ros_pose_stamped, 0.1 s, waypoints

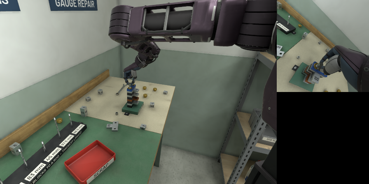R 252 -605 1010, 0 0 -100, 79 -61 0, 2, tips 13 29 104, 14 50 105, 6 37 55, -8 34 50, -18 33 45. Base. Camera 380 105 1344, -21 -86 -47, -97 22 2
pose: {position: {x: 0.2519, y: -0.6055, z: 1.0095}, orientation: {x: -0.897, y: -0.443, z: 0.001, w: 0.000}}
gripper: {position: 0.0017}
thumb: {thumb_x: 0.0125, thumb_y: 0.0290, thumb_z: 0.1040}
index: {index_x: 0.0138, index_y: 0.0497, index_z: 0.1048}
middle: {middle_x: 0.0056, middle_y: 0.0370, middle_z: 0.0546}
ring: {ring_x: -0.0084, ring_y: 0.0337, ring_z: 0.0496}
little: {little_x: -0.0177, little_y: 0.0329, little_z: 0.0449}
base: {forward: 0.0000, left: 0.0000, turn_left: 0.000}

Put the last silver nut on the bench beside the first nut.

pose: {position: {x: 0.2628, y: -0.6044, z: 1.0408}, orientation: {x: -0.904, y: -0.427, z: 0.000, w: 0.000}}
gripper: {position: 0.0000}
thumb: {thumb_x: 0.0138, thumb_y: 0.0403, thumb_z: 0.1002}
index: {index_x: 0.0152, index_y: 0.0397, index_z: 0.1012}
middle: {middle_x: 0.0056, middle_y: 0.0380, middle_z: 0.0526}
ring: {ring_x: -0.0083, ring_y: 0.0347, ring_z: 0.0476}
little: {little_x: -0.0177, little_y: 0.0339, little_z: 0.0439}
